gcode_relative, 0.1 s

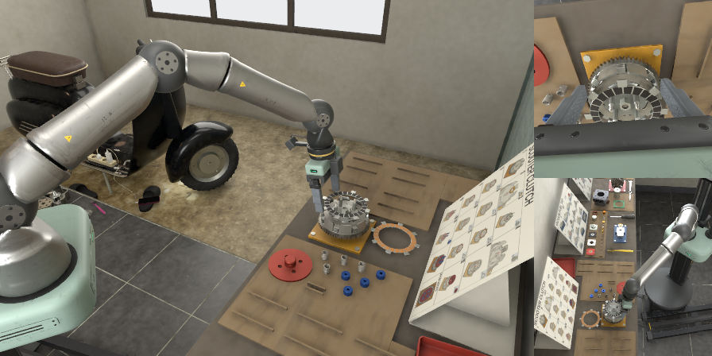R 717 52 877, 11 -13 -98, 77 64 0, 96. Base. Camera 289 -691 1506, 28 78 -56, 94 -35 -3

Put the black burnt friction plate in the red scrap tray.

G91 G1 X-1.1 Y-6.7 Z10.1 A0.0 B0.0 C0.0 S86.0
